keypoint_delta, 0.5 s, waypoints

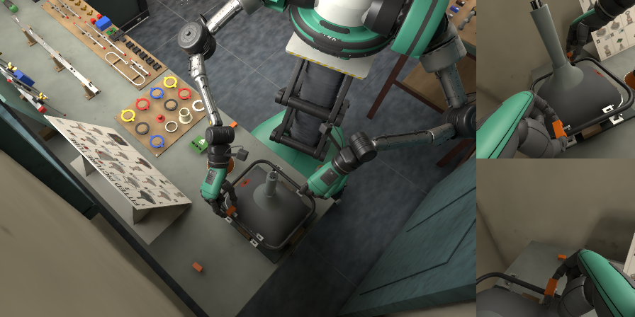R -31 1022 343, 42 82 -38, -66 0 -75, 14, tips 15 27 124, 15 68 125, 6 45 63, -10 42 56, -22 42 51. L 200 1020 413, -19 97 18, 67 -1 75, 14, tips 15 -27 124, 15 -67 126, 7 -45 63, -10 -42 56, -22 -42 51. Base. Camera 1152, 0 90 44, 100 0 0

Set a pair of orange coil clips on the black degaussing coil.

R500505497491499488510499510t501509498i501490498m500500500r500500500l500500500 L497504504490501490508500510t501489497i501511497m500500501r500501501l501501501 B500500500
